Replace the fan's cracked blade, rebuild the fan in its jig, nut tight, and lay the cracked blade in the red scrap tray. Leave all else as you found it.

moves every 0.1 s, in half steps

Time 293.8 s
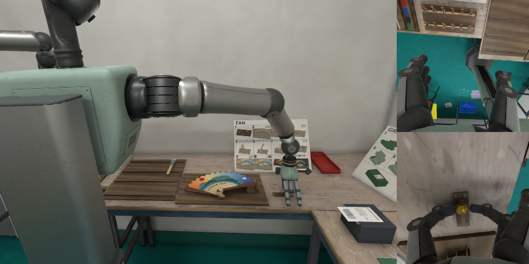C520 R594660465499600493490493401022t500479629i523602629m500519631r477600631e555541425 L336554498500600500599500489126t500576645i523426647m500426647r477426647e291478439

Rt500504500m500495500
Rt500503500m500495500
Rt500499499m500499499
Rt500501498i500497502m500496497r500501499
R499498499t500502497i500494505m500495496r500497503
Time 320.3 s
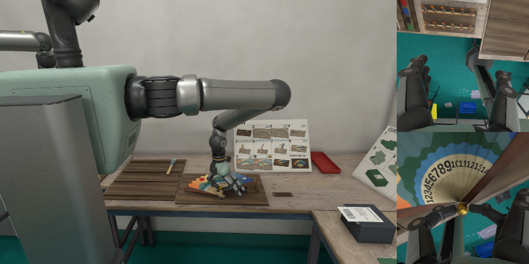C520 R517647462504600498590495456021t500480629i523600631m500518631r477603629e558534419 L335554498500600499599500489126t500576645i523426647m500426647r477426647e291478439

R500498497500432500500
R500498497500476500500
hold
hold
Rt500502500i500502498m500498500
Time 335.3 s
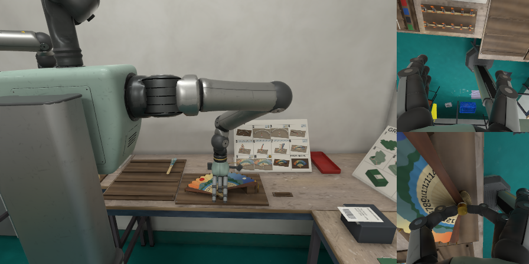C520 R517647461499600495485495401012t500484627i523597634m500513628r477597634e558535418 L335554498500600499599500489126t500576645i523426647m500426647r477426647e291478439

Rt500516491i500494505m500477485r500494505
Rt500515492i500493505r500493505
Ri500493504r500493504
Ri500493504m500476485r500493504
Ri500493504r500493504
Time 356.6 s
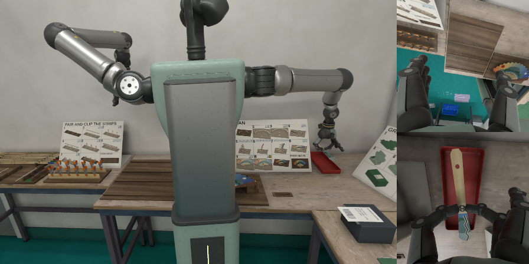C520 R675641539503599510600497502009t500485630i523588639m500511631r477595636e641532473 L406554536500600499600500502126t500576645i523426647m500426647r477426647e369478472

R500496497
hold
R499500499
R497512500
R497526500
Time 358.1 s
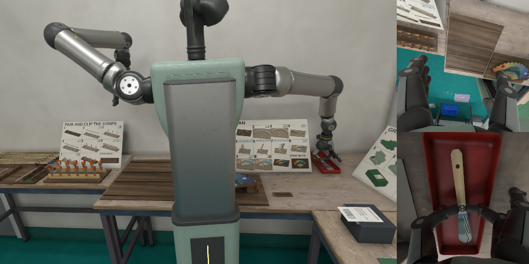C520 R675659539503599511600497501009t500485630i523588639m500511631r477595636e637540482 L406554536500600500600500502126t500576645i523426647m500426647r477426647e369478472

hold
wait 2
R496496499
R494496500
hold
hold
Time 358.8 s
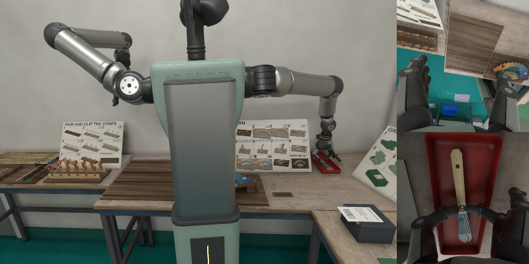C520 R674659539503599511600497501009t500485630i523588639m500511631r477595636e638540481 L406554536500600499600500502126t500576645i523426647m500426647r477426647e369478472

hold
Rt500502499m500498499
Rt500501500m500499500
Rt500499500m500501500
hold
Rt500498500m500502500
Rt500497500i500506496m500504500r500504497
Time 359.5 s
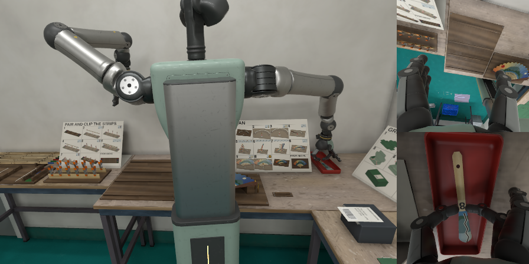C520 R674659539503599511600497501011t500484630i523588639m500512631r477595636e638540481 L406554536500600499600500502126t500576645i523426647m500426647r477426647e369478472

Rt500499499i500509494m500504499r500505495
Ri500511492
Ri500509494r500504497
Rr500506495
Ri500503498
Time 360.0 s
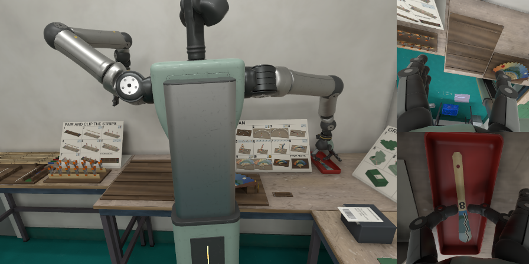C520 R674659539503599511600497501015t500483629i523601631m500516630r477597634e638540481 L406554536500600500600500502126t500576645i523426647m500426647r477426647e369478472

Ri500501499
Rr500502498
hold
Ri500503498
R499490499r500502498
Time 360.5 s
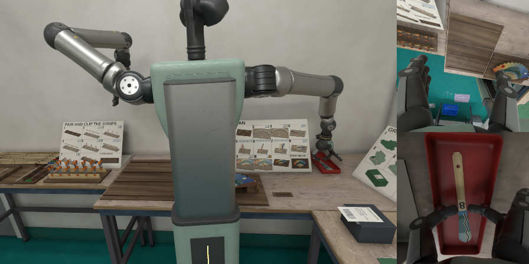C520 R674659539503599511600497501015t500483629i523600631m500516630r477600631e638540481 L406554536500600500600500502126t500576645i523426647m500426647r477426647e369478472

R499474499i500502498r500503497
R497456497
R497442494499500501500
R497424491497500500500
R496404487494500500500
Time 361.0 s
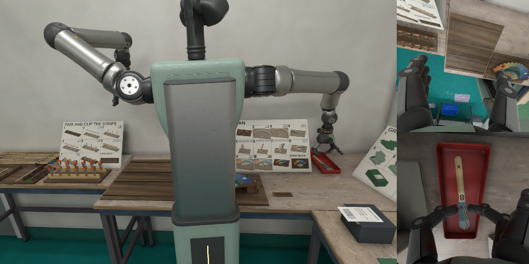C520 R674646539504599510600496502015t500483629i523603629m500516630r477600631e640534475 L406554536500600499600500502126t500576645i523426647m500426647r477426647e369478472

R493396473493500501500
R491404450493500501500
R489422424493500501500
R489448401493500501500
R488466388
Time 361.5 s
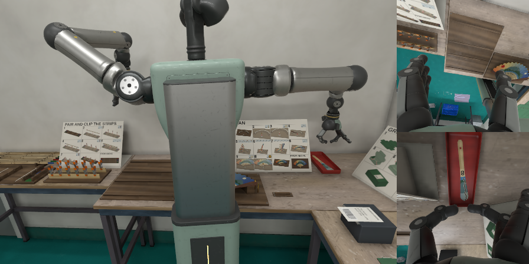C520 R673624524504600505600496502015t500483629i523603629m500516630r477600631e643528455 L406554536500600499600500502126t500576645i523426647m500426647r477426647e369478472

R485474385496500501500e494500397
R485478385496500501500e489496401
R487478390496500501500e485476411 Le500494503
R489480404494500500500e484460426
R494482428e485462450
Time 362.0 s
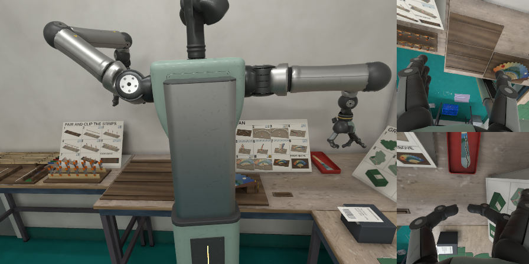C520 R670618495504600501600496502015t500483629i523603629m500516630r477600631e640524429 L406554536500600499600500502126t500576645i523426647m500426647r477426647e369478472

R495486455e489472469
R496492479e496484493
hold
hold
hold
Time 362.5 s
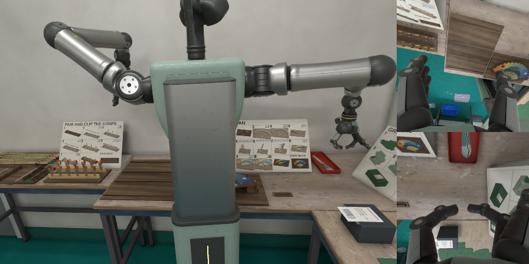C520 R669616489504600500600496502015t500483629i523603629m500516630r477600631e638520425 L406554536500600499600500502126t500576645i523426647m500426647r477426647e370478472

hold
hold
R499498496
hold
hold
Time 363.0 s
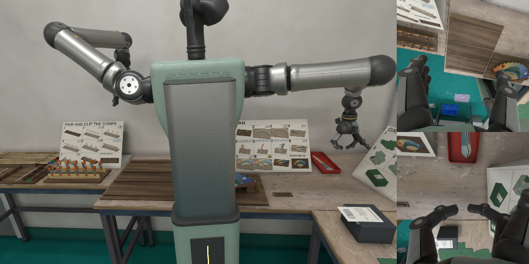C520 R669616488504600500600496502015t500483629i523603629m500516630r477600631e638520425 L406554536500600500600500502126t500576645i523426647m500426647r477426647e369478472

hold
hold
hold
hold
hold
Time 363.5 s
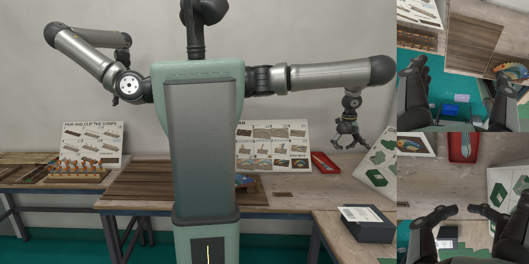C520 R669616489504600500600496502015t500483629i523603629m500516630r477600631e638520425 L406554536500600499600500502126t500576645i523426647m500426647r477426647e370478472

hold
hold
hold
hold
hold
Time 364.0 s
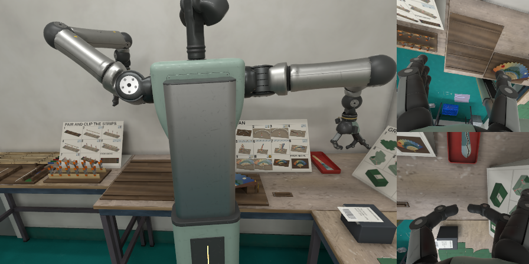C520 R669616489504600500600496502015t500483629i523603629m500516630r477600631e638520425 L406554536500600499600500502126t500576645i523426647m500426647r477426647e370478472

done
